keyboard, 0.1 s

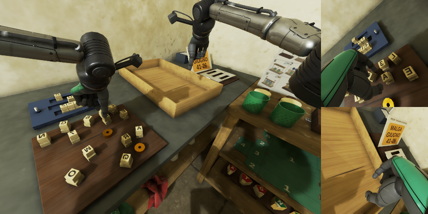R 147 166 565, 2 100 -1, 24 0 97, 20, tips 16 22 124, 15 71 126, 7 43 74, -10 41 66, -22 39 60. L -178 261 323, -1 100 0, 73 1 -69, 19, tips 15 -23 124, 15 -71 125, 7 -43 74, -10 -40 66, -22 -39 60. Base. Head -10 14. Camera 328, 4 58 81, 100 -7 0

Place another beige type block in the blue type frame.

L> d4 f2 w3
